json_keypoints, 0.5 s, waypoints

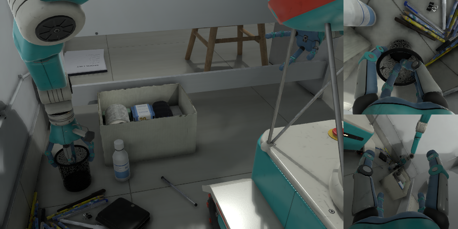R 491 -103 323, -36 93 -11, 92 37 15, 126, tips 0 -73 123, 72 0 123, 0 72 123, -72 0 123. L 424 526 84, -1 -2 -100, -100 0 1, 0, tips 0 7 123, 44 0 126, 0 -7 124, -44 0 126. Camera -252 406 609, 83 -19 -52, -23 -97 -1
{"right": {"points": [533.6, -214.4, 336.7, 423.9, -130.1, 312.1, 557.9, -76.1, 333.7], "thumb": [0.0, -72.6, 123.2], "index": [72.4, 0.0, 123.3], "middle": [0.0, 72.4, 123.3], "ring": [-72.4, 0.0, 123.3]}, "left": {"points": [425.1, 527.7, 203.9, 414.3, 525.6, 84.0, 434.5, 525.7, 83.9], "thumb": [0.0, 6.7, 123.5], "index": [44.5, 0.0, 126.0], "middle": [0.0, -6.9, 123.6], "ring": [-44.0, 0.0, 125.8]}}

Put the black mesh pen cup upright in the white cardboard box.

{"right": {"points": [533.5, -214.4, 336.8, 423.8, -130.1, 312.2, 557.8, -76.1, 333.8]}, "left": {"points": [428.3, 520.1, 281.7, 417.4, 518.1, 161.7, 437.7, 518.1, 161.6], "thumb": [0.0, 6.6, 123.4], "index": [36.0, 0.0, 125.7], "middle": [0.0, -6.6, 123.5], "ring": [-37.0, 0.0, 125.6]}}
